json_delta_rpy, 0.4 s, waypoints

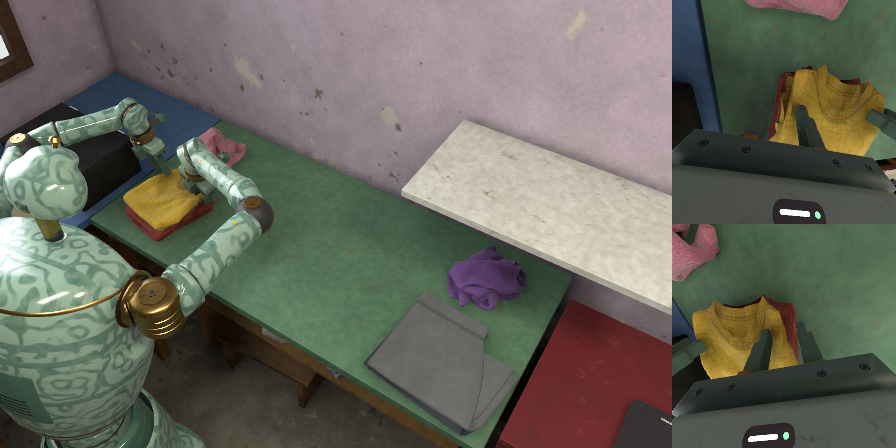R 609 -12 75, 22 19 -96, -27 -93 -25, 35. L 657 156 80, 8 -22 -97, -34 -92 18, 35. Base. Camera -431 -872 1296, 64 27 -72, 39 -92 0

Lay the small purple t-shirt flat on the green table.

{"right": {"position": {"x": -42.0, "y": -28.5, "z": 93.3}, "rotation": {"roll": -3.0, "pitch": 5.5, "yaw": -0.6}}, "left": {"position": {"x": -15.9, "y": 19.2, "z": 93.5}, "rotation": {"roll": 3.8, "pitch": 3.4, "yaw": 0.2}}, "base": {"forward": -0.2, "left": 0.1, "turn_left": 0.0}}
